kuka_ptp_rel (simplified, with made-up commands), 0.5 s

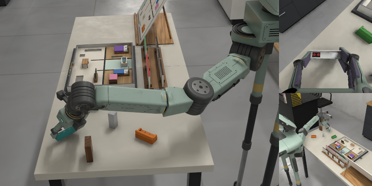R joints -53 89 67 46 77 86 57, 899 255 45, 37 -44 -82, -76 -64 0, 79. Torso joints 557. Camera 661 1231 838, -1 -83 -56, -100 4 -3

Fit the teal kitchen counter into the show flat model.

PTP_REL {A1 0.98, A2 2.80, A3 -1.24, A4 12.04, A5 -2.40, A6 1.56, A7 -9.59}
GRIP(74.6)
